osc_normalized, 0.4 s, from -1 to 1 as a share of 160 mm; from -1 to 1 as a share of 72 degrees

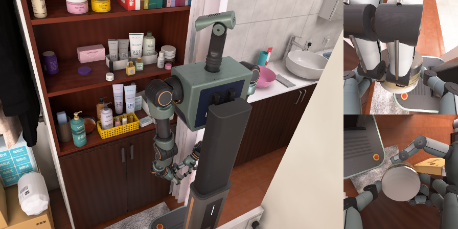R 189 -13 710, 0 63 -77, 18 76 62, 66, tips 0 -41 145, 12 42 146, -12 41 147. L 186 11 689, 3 -63 -77, -100 -2 -2, 65, tips 0 38 145, 12 -43 147, -12 -44 147. Camera -773 709 2120, 67 -43 -61, -48 -87 8

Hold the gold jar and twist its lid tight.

[0.002, 0.003, 0.003, -0.001, 0.070, -0.088, 0.19, 0.000, 0.000, 0.000, 0.000, 0.000, 0.000, 0.000, 0.000, 0.000, -0.001, -0.002, 0.000, 0.001, 0.003, -0.002, 0.20, 0.000, 0.000, 0.000, 0.000, 0.003, -0.010, 0.000, 0.000, 0.000]
